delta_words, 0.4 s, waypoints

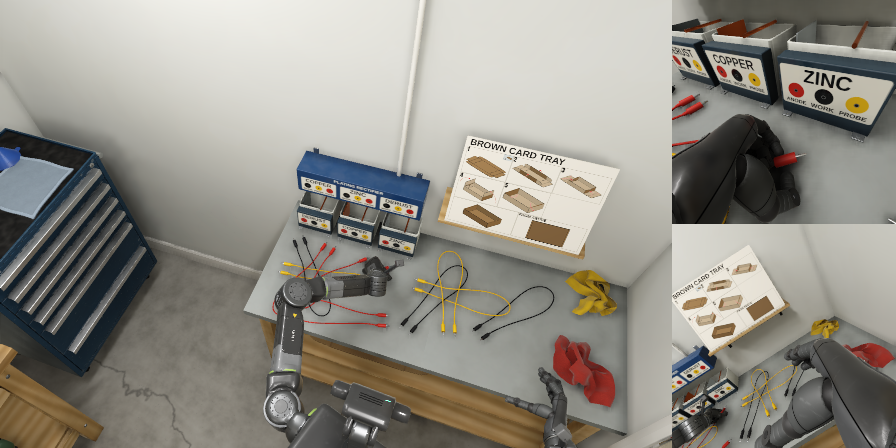R 461 1229 400, -52 42 75, 82 1 57, 96, tips 15 -12 123, 21 106 124, 4 106 125, -13 107 122, -28 104 102. L 170 1605 955, 44 86 24, 47 0 -88, 11, tips 18 -29 107, 18 -65 108, 6 -43 74, -10 -40 65, -21 -39 59. Base. Camera 1602, -1 81 59, 100 1 0

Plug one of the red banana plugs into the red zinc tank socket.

R right 0 tipaway 0 L right 1 up 11 near 1t499500500i500501500m500500500r500500500l500500501
